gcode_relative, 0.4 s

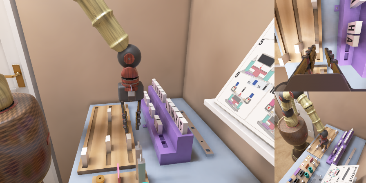R 546 -154 920, 0 0 -100, 98 -18 0, 31. Base. Camera 395 -714 1303, 28 88 -38, 95 -31 -2

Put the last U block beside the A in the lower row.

G91 G1 X-8.3 Y-0.8 Z-13.7 A0.1 B-0.3 C0.0 S31.2
